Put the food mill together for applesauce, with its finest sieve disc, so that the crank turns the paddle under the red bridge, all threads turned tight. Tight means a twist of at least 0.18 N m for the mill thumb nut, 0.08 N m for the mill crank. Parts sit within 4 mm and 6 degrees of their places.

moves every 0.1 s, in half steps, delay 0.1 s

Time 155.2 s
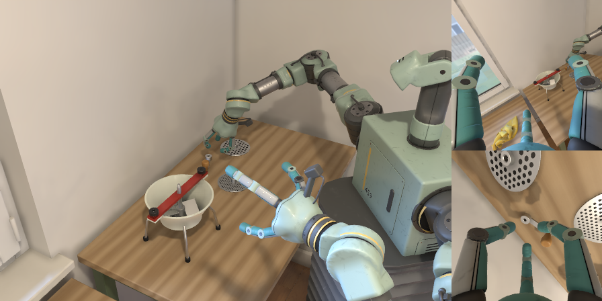C534 R489741618471592527485524404044t500470646i526515647m474515646e574665616 L513642429439507579578483561142t500582647i571459647m429459647e578683338

R462534528461498460500
R466538526464498463500
R475540518473498472500e394534454
R485542510483500482500
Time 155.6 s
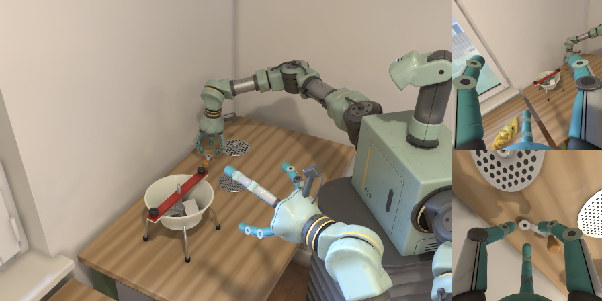C534 R483748623494600505490505401044t500470646i526515647m474515646e557671611 L512642430440507579578483561142t500582647i571459647m429459647e578683338

R495538507493500491500
R501534504
R502526502
R502514500
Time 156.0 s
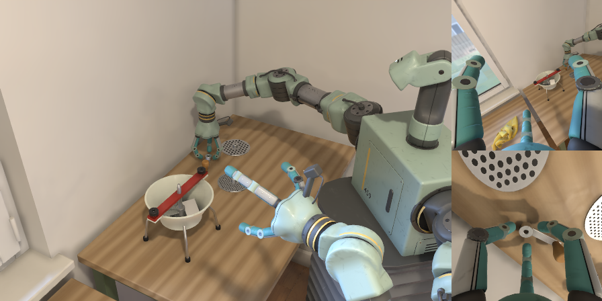C534 R482755624500600500490500401044t500470646i526515647m474515646e547675606 L512642430440507579578483561142t500582647i571459647m429459647e578683338

hold
hold
hold
Rt500503500i497499500m502498500
Rt500505500i496498500m504497500
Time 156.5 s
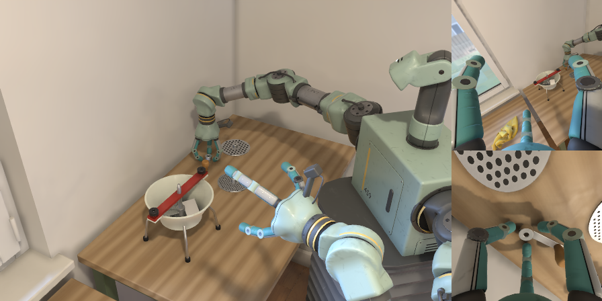C534 R481757624500600500490500401044t500470646i526515647m474515646e546676605 L512642430440507579578483561142t500582647i571459647m429459647e578683338

R504496501i496498500
Rt500505500i496497500m504498500
Rt500505500i496498500m504498500
R502496498i496498500m504498500
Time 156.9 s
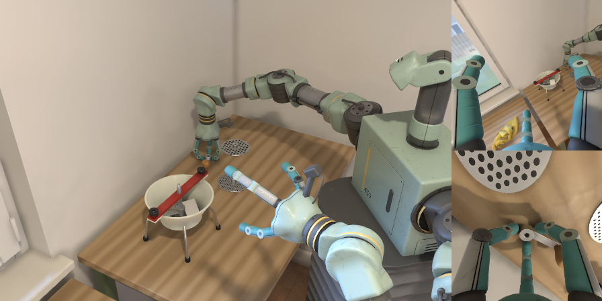C534 R482757624500600500490500401032t500476646i521512647m479512646e546676606 L512642430440507579578483561142t500582647i571459647m429459647e578683338

Rt500505500i496498500m504498500
Rt500504500i496497500m504498500
Rt500505500i496497500m504498500
Rt500501500i499499500m500499500
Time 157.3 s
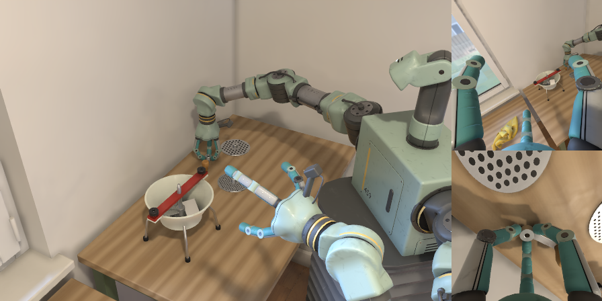C534 R481757624500600500490500401024t500481647i517510647m483510647e546676605 L512642430440507579578483561142t500582647i571459647m429459647e578683338

Rt500507496i490494494m509494495
Rt500515492i480488488m519489489
Rt500521488i474485482m526485482
Rm526486483
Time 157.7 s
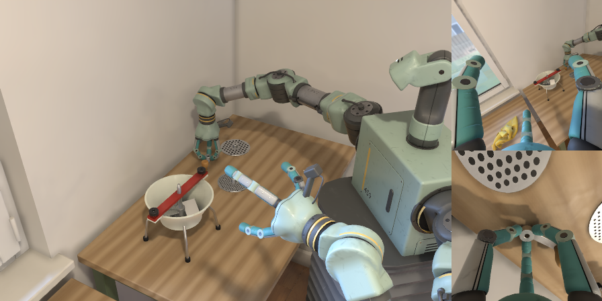C534 R481757624500600500490500401020t500483646i516509646m484509646e546676605 L512642430440507579578483561142t500582647i571459647m429459647e578683338

hold
Rt500514493i480489488m520490489
Rt500513494i482490490m518491490
hold
hold
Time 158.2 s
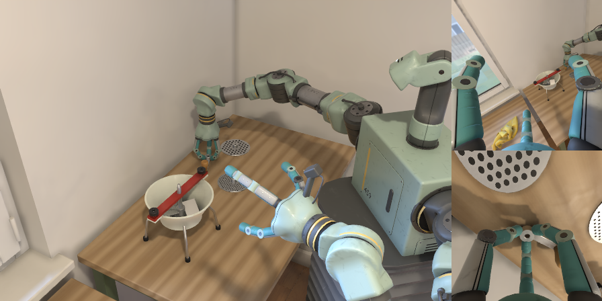C534 R481757624500600500490500401020t500483646i516509646m484509646e546676605 L512642430440507579578483561142t500582647i571459647m429459647e578683338

hold
R502468500
R501440496500496500500
R498416476500474500500
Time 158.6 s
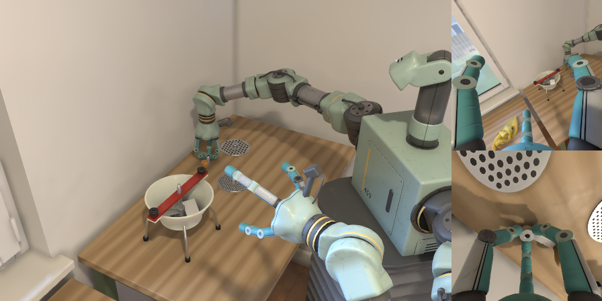C534 R481755624500600500490500401020t500483646i516509646m484509646e547676606 L512642430440507579578483561142t500582647i571459647m429459647e578683338

R497410452500448500500
R491414429500422500500t500515492i479488487m521491488
R489424415500408500500t500517491i477487485m524489486
R486432409500398500500t500519490i474486483m526488484
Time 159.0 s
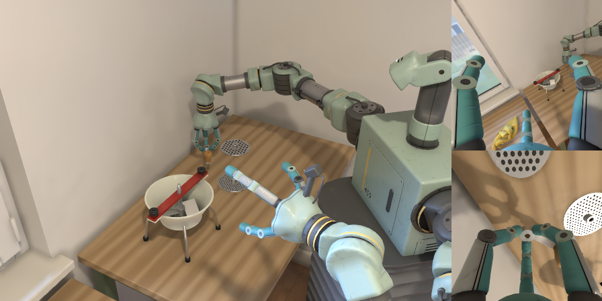C534 R480741616500600500521500402020t500483645i516509646m484509646e550670608 L512642430440507579578483561142t500582647i571459647m429459647e578683338

R487434407500396500500
R485434405500394500500
R487434405500394500500
R487436405500394500500
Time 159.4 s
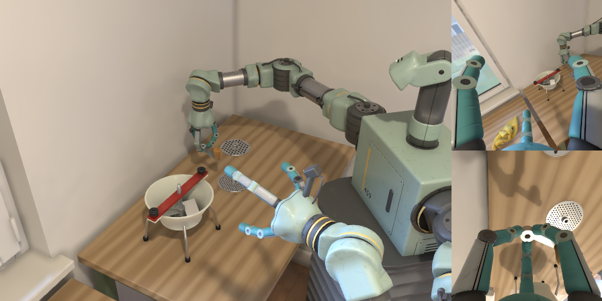C534 R477730600500600500574500433019t500484645i516509646m484509646e549667607 L512642430440507579578483561142t500582647i571459647m429459647e578683338

R487436405500394500500
R487436407500394498500
R487436407500394498500e459466472
R485436405500394498500
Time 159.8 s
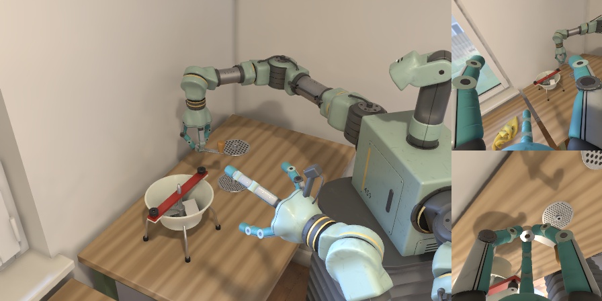C534 R475720584500600500599500489019t500484645i516509646m484509646e544664605 L512642430440507579578483561142t500582647i571459647m429459647e578683338

R485434405500394500500
R487436405500394500500
R487436407500394500500
R487442407500394498500
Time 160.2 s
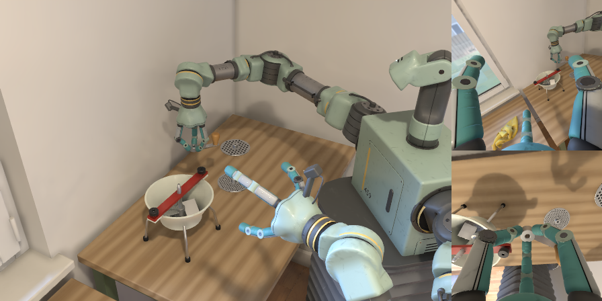C534 R472709568500600500587500550019t500484645i516509646m484509646e537657599 L512642429440507579578483561142t500582647i571459647m429459647e578683338

R485450407500394498500
R487462407500394498500
R487472407498394500500
R487484407498394500500
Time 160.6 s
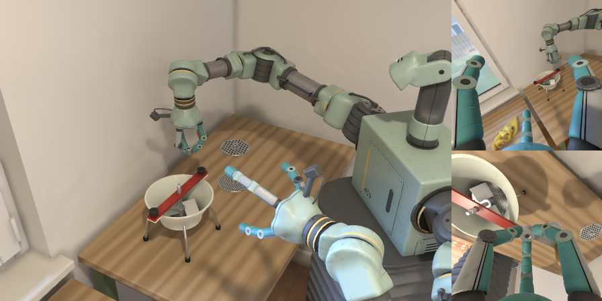C534 R469701552501600501541499591019t500484645i516509646m484509646e529651592 L512642429439507579578483561142t500582647i571459647m429459647e578683338

R487492407498394500500
R485500407500394500500t500518491i473487482m526487483
R486502409500398500500
R487504419500408500500
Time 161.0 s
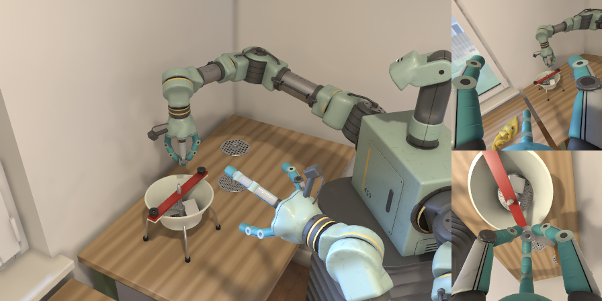C534 R467701536501600500479500598019t500484645i516509646m484509646e522647583 L512642429439507579578483561142t500582647i571459647m429459647e578683338

R492504434500424500500
R496502460500452502500t500512494i480490488m520492489
R501498482t500511495i480490489
hold
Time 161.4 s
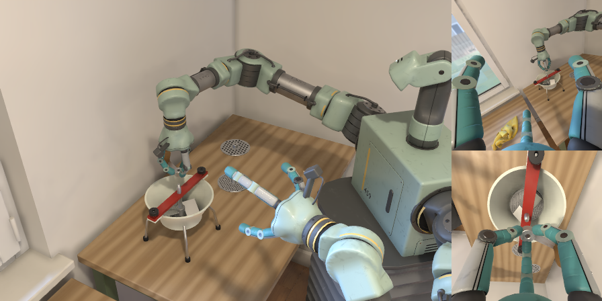C534 R465702526500600501442499581020t500484645i516510646m484510646e516646575 L512642429440507579578483561142t500582647i571459647m429459647e578683338

R502496500
hold
R502498500500500500500
hold
hold
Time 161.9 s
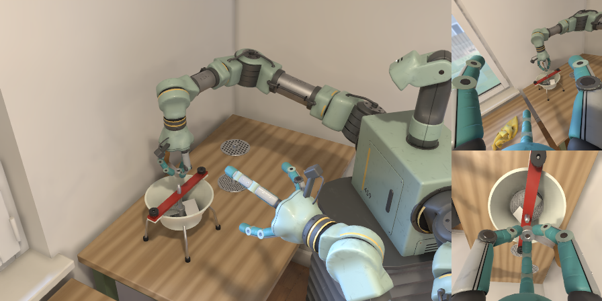C534 R465702526500600501441499581020t500483646i516510646m484510646e516646574 L512642429440507579578483561142t500582647i571459647m429459647e578683338

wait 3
R502498500
R502502498500500502500
R501506496
R501510496501500504500
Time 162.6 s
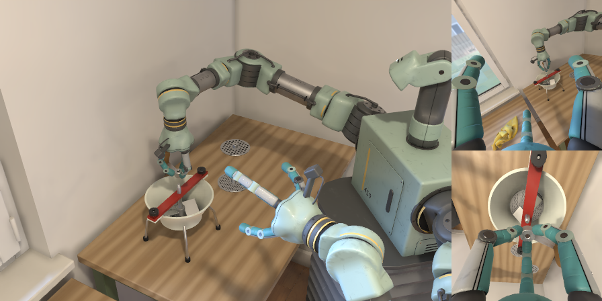C534 R465702525500600501441499580020t500483646i516510646m484510646e516646574 L512642429440507579578483561142t500582647i571459647m429459647e578683338

R501510496503500504500
R501510496
R501510496
R502510498500500502500
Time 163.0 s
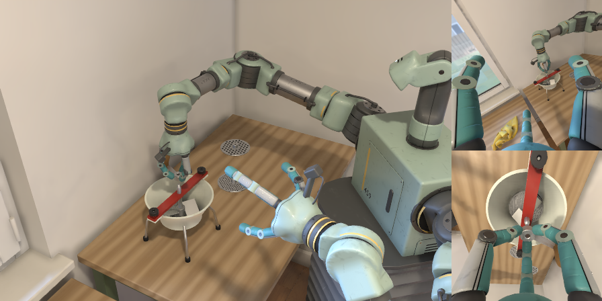C534 R465704525498600502441497580020t500483646i516510646m484510646e516647574 L512642429440507579578483561142t500582647i571459647m429459647e578683338

R502510500500498502500
R502510500500496502500
R502510502500488502500
R502508502500476500500
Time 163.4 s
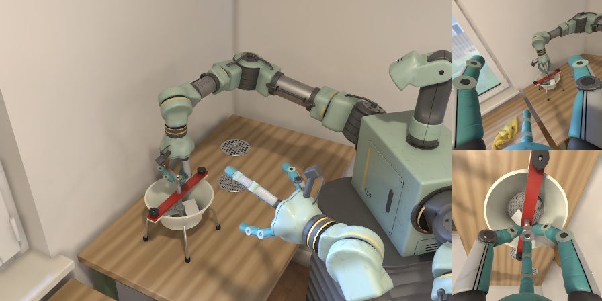C534 R465707524497600502440497580020t500483646i516510646m484510646e516648574 L512642429440507579578483561142t500582647i571459647m429459647e578683338

R502506502500464500500
R504504501500456500500
R504504501500454500500
R504504501500452500500
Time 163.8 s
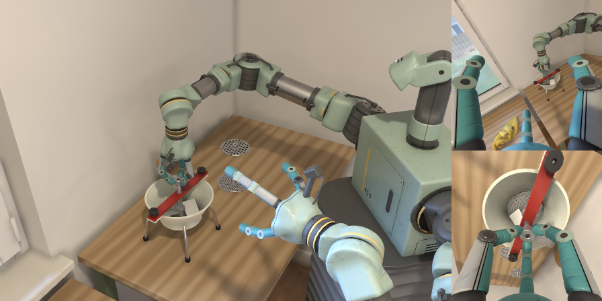C534 R465708524497600501424497565020t500483646i516510646m484510646e516648575 L512642429440507579578483561142t500582647i571459647m429459647e578683338

R502504500500452500500
R502504500500452500500
R502504502500452500500
R502506502500452500500
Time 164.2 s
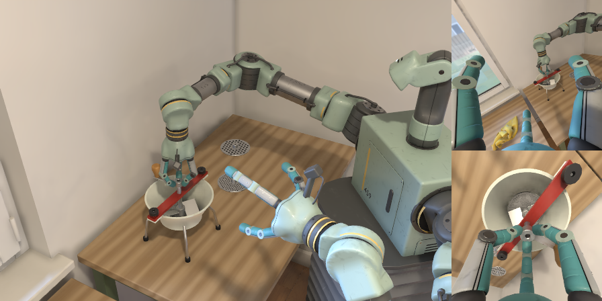C534 R465709524497600500409497541020t500483646i516510646m484510646e516648575 L512642429440507579578483561142t500582647i571459647m429459647e578683338

R504504501500458500500
hold
R502500502500488502500
Rt500513494i479489487m521491489
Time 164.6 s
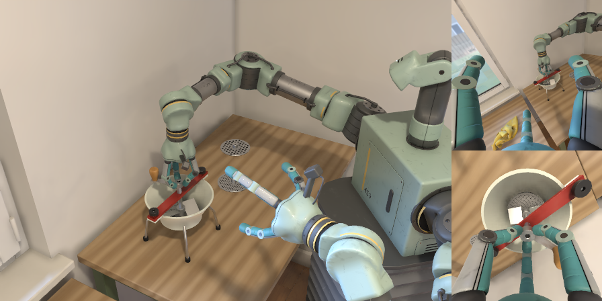C534 R465710524497600500402497521020t500483646i516510646m484510646e516648575 L512642429440507579578483561142t500582647i571459647m429459647e578683338

Rt500515493i476487485m523490487
R502500500t500517491i474486482m525488484
Rt500520489i471484478m529486480
R502502500500504500500t500521488i469482476m531485478
R502506502500512500500t500522487
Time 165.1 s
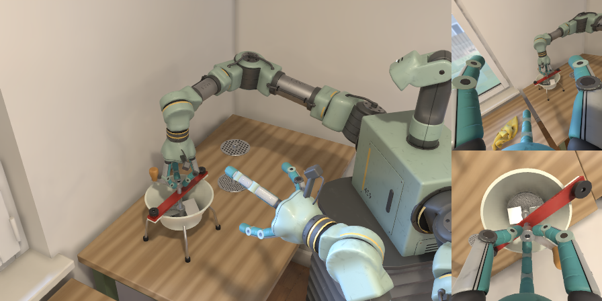C534 R465710524496600500402496520019t500484645i515510646m484510646e516648576 L512642429440507579578483561142t500582647i571459647m429459647e578683338

R502506500500548500500m531484477
R502506500500588500500
R502506500500618500500t500521488m531484478
R502506500500632500500
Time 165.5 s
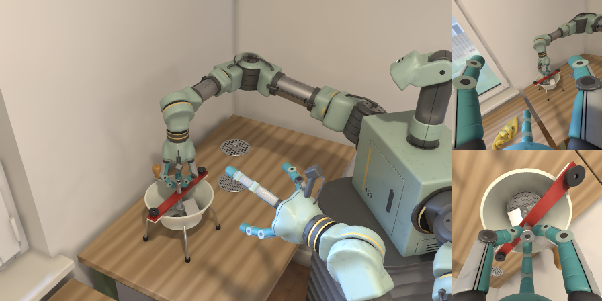C534 R465710524496600501413496549019t500484645i515510646m485510645e516649575 L513642429440507579578483561142t500582647i571459647m429459647e578683338

R500504500500636500500
R500504500500636500500
R500506500498636500500
R500506502500636500500
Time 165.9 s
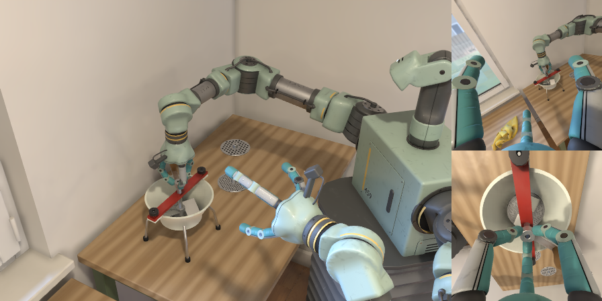C534 R465710524498600503473496596019t500484645i515510646m485510645e515651574 L512642429440507579578483561142t500582647i571459647m429459647e578683338

R500506502500636500500
R500506502500636500500
R500506502500636500500
R502506502500638500500
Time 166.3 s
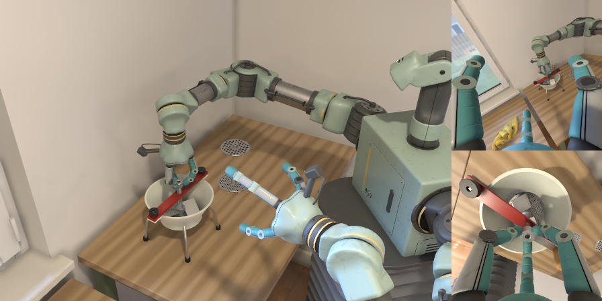C534 R464711524500600503549497587019t500484645i515510646m485510645e514653573 L512642429440507579578483561142t500582647i571459647m429459647e578683338

R502506502500638500500
R502506502500636500500e493536495
R503504504500636498500
R503506504500636498500
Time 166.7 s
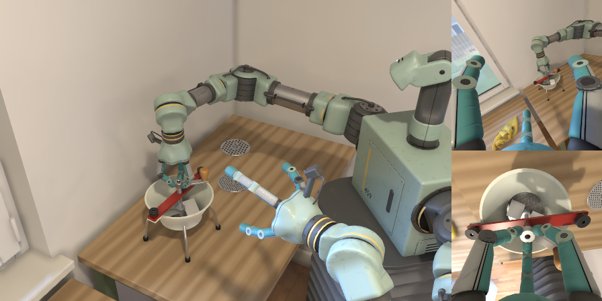C534 R464711524502600502597497526019t500484645i515510646m485510645e513657573 L512642429440507579578483561142t500582647i571459647m429459647e578683338

R503506504500638500500
R503506504500636500500
R505506503500636500500
R505506503500636498500
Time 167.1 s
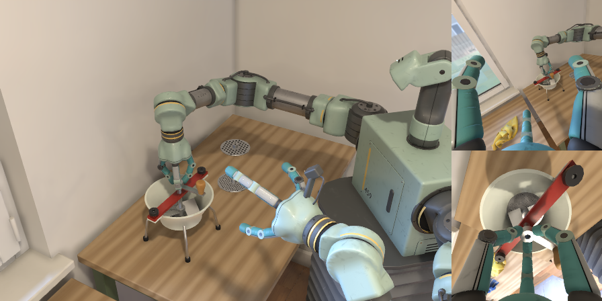C534 R464711525503600499586497449019t500484645i515510646m485510645e513662573 L513642429440507579578483561142t500582647i571459647m429459647e578683338

R504506501500636498500
R504506501500636500500
R504506501500638500500
R504506501500638500500
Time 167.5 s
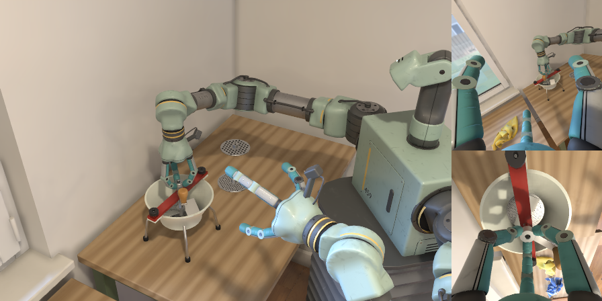C534 R464711525502600497524497403019t500484645i515510646m485510645e513666574 L512642429440507579578483561142t500582647i571459647m429459647e578683338

R504506501500636498500i468482476m530483478e500522498
R504506501500636498500e500516498
R504506501500636500500
R504506501500632500500
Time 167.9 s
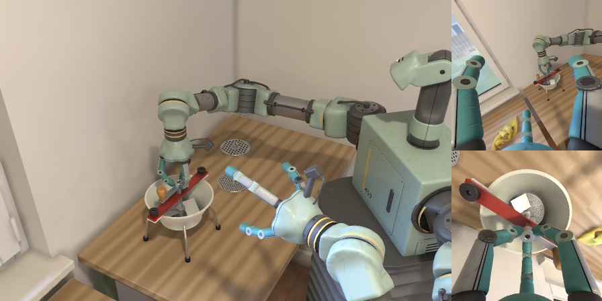C534 R465711525499600497448497415019t500484645i515510646m485510645e514670574 L512642429440507579578483561142t500582647i571459647m429459647e578683338

R504506499500598500500
hold
hold
hold
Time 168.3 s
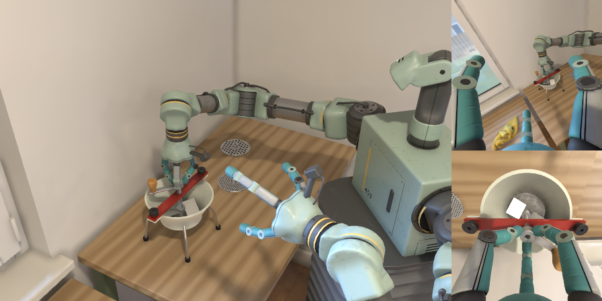C534 R465711525498600498412497452019t500484645i515510646m484509645e514673574 L512642429440507579578483561142t500582647i571459647m429459647e578683338

R502506502500502500500
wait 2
R502496502504500497500t500512495i482489489m519490490
R502488502505500495500t500501499i498499499m502499499
R502486500505496495500t500499500i501500500m499501500
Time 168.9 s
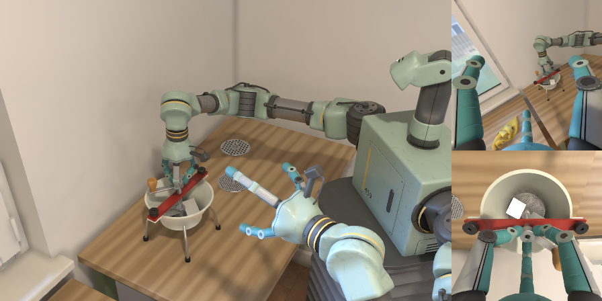C534 R465711525498600498412497453019t500484645i515510646m484510645e514673574 L512642429440507579578483561142t500582647i571459647m429459647e578683338

R502486500502486498500t500498500i502501500m498501500e495476495
R502488500500450500500t500497500i502501500m498501500e498468500
R504492501500410500500t500497499i502501499m498501499
R504496501500380500500t500497500i502501500
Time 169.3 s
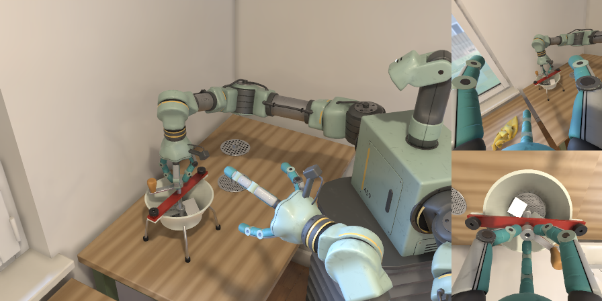C534 R465709525500600500417500445025t500481646i517512646m481511646e513669573 L512642429440507579578483561142t500582647i571459647m429459647e578683338

R502496500500370500500t500497500i503501500m499501500
R502498500500366500500
R502498500500366500500
R502498502500366500500t500499500m499500500
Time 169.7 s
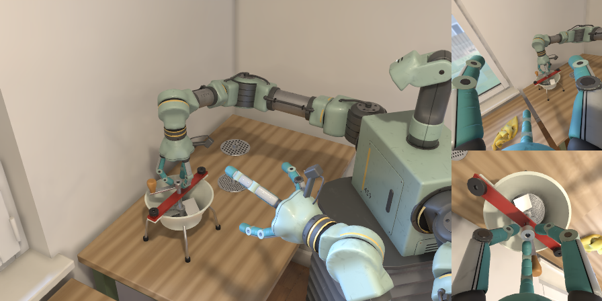C534 R465709525500600500475500403031t500477646i520513646m480512646e514663574 L512642429439507579578483561142t500582647i571459647m429459647e578683338

R502496502500366500500
R502496502500366500500t500498501i501500501m499500501
R502496500500364500500
R502498500500364500500
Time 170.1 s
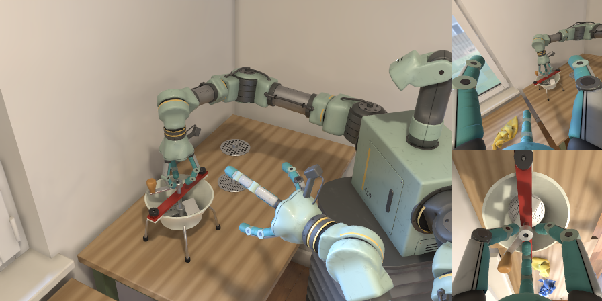C534 R465709525500600500551500414033t500476646i521513646m479512646e514659575 L512642429440507579578483561142t500582647i571459647m429459647e578683338

R502498500500366500500
R502498500500366500500
R502498502498366500500
R502496502498364500500
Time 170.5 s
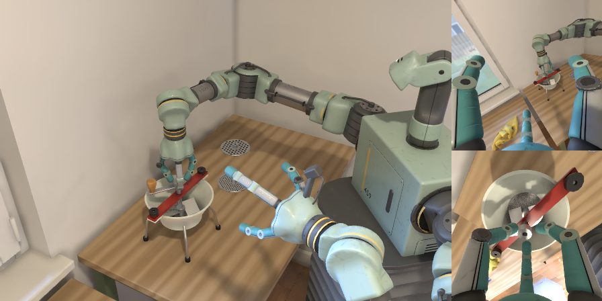C534 R465709525500600500597500477034t500475646i522513647m478512647e514655575 L512642429440507579578483561142t500582647i571459647m429459647e578683338

R504496501500366500500
R502496500500366500500
R504498499500366500500
R502498500500364500500
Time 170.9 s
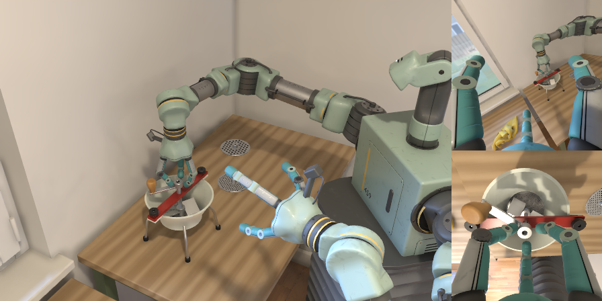C534 R465709525501600500585499553034t500475646i522513647m478512647e515652575 L512642429440507579578483561142t500582647i571459647m429459647e578683338

R502498502500364500500
R502496502500364500500
R502498500498366500500
R502498500498366500500
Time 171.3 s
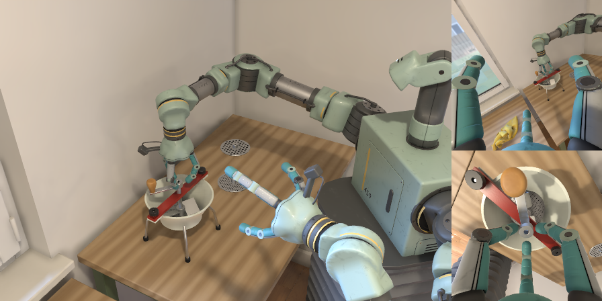C534 R465709525501600501521499598034t500475646i522513647m478512647e515649574 L512642429440507579578483561142t500582647i571459647m429459647e578683338

R502498500500366500500
R502498502500364500500
R502496500500364500500
R504496499500364500500
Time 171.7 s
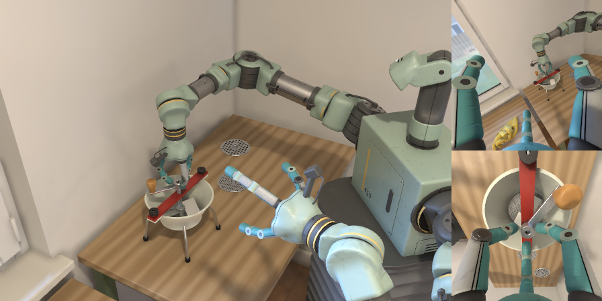C534 R465709525500600500445500584034t500475646i522513647m478512647e516646574 L512642429440507579578483561142t500582647i571459647m429459647e578683338

R504496499500372500500
R502498502500410500500
R502498502500452500500
hold
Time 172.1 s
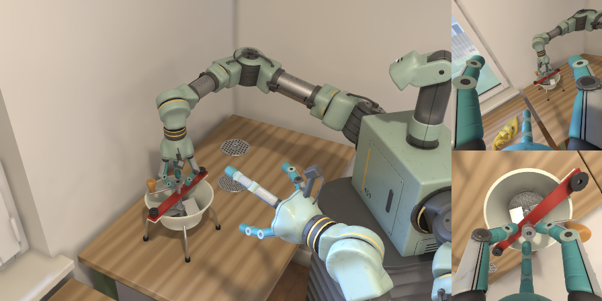C534 R465709525500600501403500525034t500475646i522513647m478512647e516644573 L512642429440507579578483561142t500582647i571459647m429459647e578683338

hold
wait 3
R504498501
hold
hold
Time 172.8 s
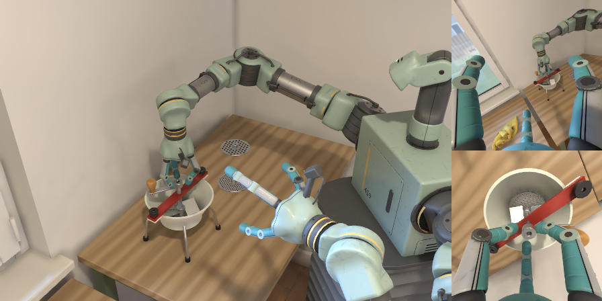C534 R465709525500600501402500519034t500475646i522513647m478512647e516644573 L512642429440507579578483561142t500582647i571459647m429459647e578683338

R502498502
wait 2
R500502500t500505500i495497500m505497500
R500504498
R500504498t500505500i495496500m505497500
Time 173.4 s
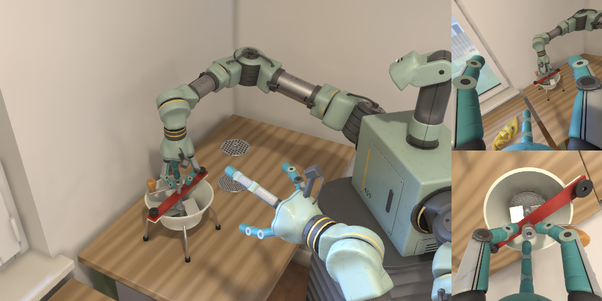C534 R465709525500600501402500519029t500477647i520512647m480511647e516644574 L512642429440507579578483561142t500582647i571459647m429459647e578683338

Rt500505500i495496499m505497499
Rt500505500i495497499m501500499
R502504502t500501500i498498499m503499499
R502508502500504500500t500510495i486492493m515492493
R502512502500514500500t500519489i475485483m527485483
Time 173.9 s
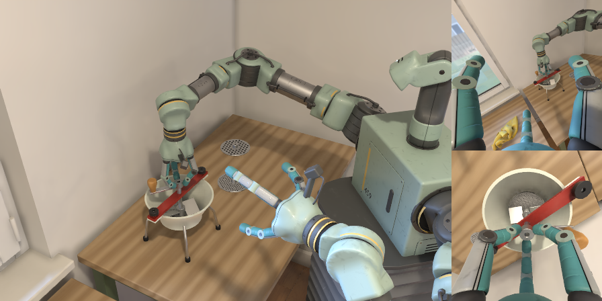C534 R464710525500600500402500519023t500481647i517510647m483510647e516644573 L512642429440507579578483561142t500582647i571459647m429459647e578683338

R502512502500552500500t500526484i468481476m533482475
R502510502500590498500i469482477m532482476
R503510504500620498500t500524486i469483478
R503510504500630498500m529480477
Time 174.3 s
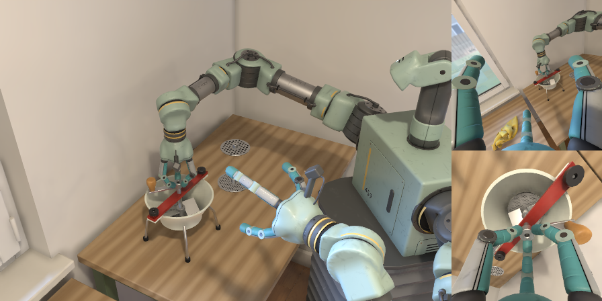C534 R464710524499600500413499549019t500483646i516508646m486510646e516645573 L513642429440507579578483561142t500582647i571459647m429459647e578683338

R505510503500634498500i468484478
R505510503500634498500
R505510503500636498500
R504510501500636498500
